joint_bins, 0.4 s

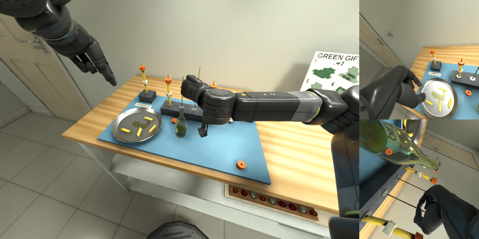R joints 111 43 -96 124 22 -74 10, 587 -147 157, 81 -51 -29, 53 84 0, 0, tips 18 37 106, 19 51 108, 7 43 68, -10 41 60, -21 40 54. L joints 149 39 -107 105 95 -78 89, 507 129 251, 9 -24 -97, -94 -34 0, 9, tips 15 -30 124, 15 -64 126, 7 -44 74, -10 -40 66, -21 -39 60. Torso joints 182. Base. Head -8 35. Camera 163 -12 407, 71 -11 -70, -14 -99 2

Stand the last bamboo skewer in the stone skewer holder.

125 129 128 129 124 129 130 0 128 128 128 128 128 128 128 128 128 128 128 128 128 128 128 128 128 128 128 128 128 128 25 128 128 128 128 128 128 128 128 128 128 128 128 128 128 128 128 128 128 128 128 128
